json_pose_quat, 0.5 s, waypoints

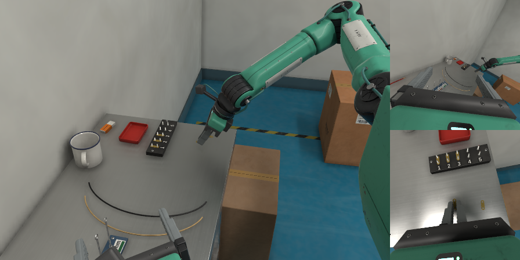R 463 -521 43, 47 -7 -88, -18 -98 -1, 9. L 567 79 329, 36 -91 -19, -91 -39 12, 110. Camera 457 423 759, 2 -81 -59, -100 -3 0
{"right": {"position": [0.463, -0.521, 0.043], "rotation": [0.015, 0.965, -0.089, 0.244], "gripper": 0.009}, "left": {"position": [0.567, 0.079, 0.329], "rotation": [0.389, 0.664, -0.393, 0.503], "gripper": 0.110}}

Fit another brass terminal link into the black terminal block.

{"right": {"position": [0.558, -0.585, 0.049], "rotation": [0.018, 0.965, -0.089, 0.247], "gripper": 0.006}, "left": {"rotation": [0.390, 0.663, -0.393, 0.504]}}
